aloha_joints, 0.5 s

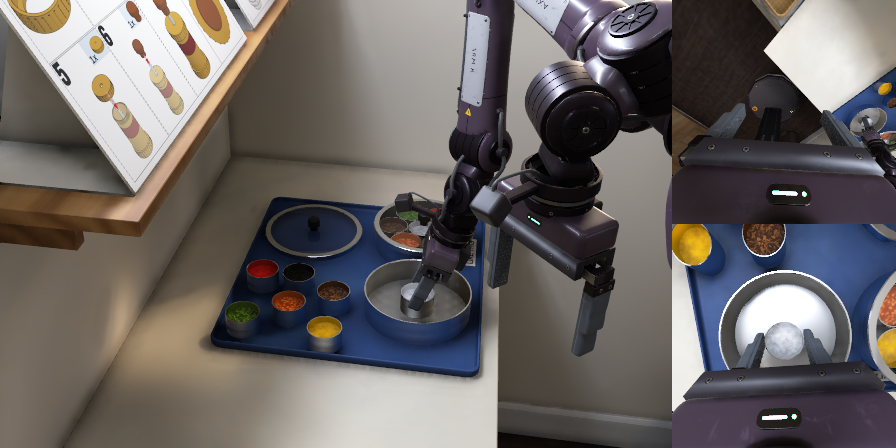R joints -1 112 -85 121 12 -23 -51, 167 -518 48, 26 -22 -94, -65 -76 0, 55. L joints 156 -3 -123 105 -32 54 -152, 369 -72 397, 0 0 -100, 0 -100 0, 110. Torso joints 758. Base. Camera 880 387 908, -44 -72 -54, -86 52 1
[2.720, -0.056, -2.146, 1.839, -0.564, 0.940, -2.653, 1.00, -0.021, 1.952, -1.477, 2.118, 0.207, -0.397, -0.895, 0.50, 0.758, 0.000, 0.000, 0.000]

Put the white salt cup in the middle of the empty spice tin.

[2.719, -0.057, -2.146, 1.837, -0.564, 0.941, -2.653, 1.00, -0.021, 1.951, -1.477, 2.117, 0.206, -0.396, -0.894, 0.64, 0.758, 0.000, 0.000, 0.000]
